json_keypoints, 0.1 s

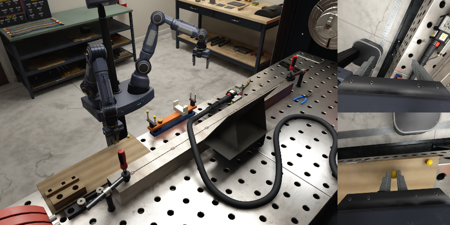R 369 -260 904, 0 0 -100, -1 100 0, 14. L 275 529 1101, 0 0 -100, 94 35 0, 92. Base. Camera 1516 -765 1988, -63 50 -59, 64 77 -2
{"right": {"points": [368.6, -260.4, 1023.5, 369.3, -276.8, 903.5, 369.0, -243.1, 903.6]}, "left": {"points": [274.6, 528.7, 1220.6, 327.5, 548.4, 1100.7, 222.1, 509.3, 1100.5]}, "base": [0.0, 0.0, 0.000]}

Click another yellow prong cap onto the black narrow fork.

{"right": {"points": [356.6, -222.9, 1046.7, 356.7, -232.8, 926.7, 356.5, -212.3, 926.7]}, "left": {"points": [274.6, 529.1, 1220.1, 327.4, 548.9, 1100.2, 221.9, 509.8, 1100.1]}, "base": [0.0, 0.1, 0.000]}
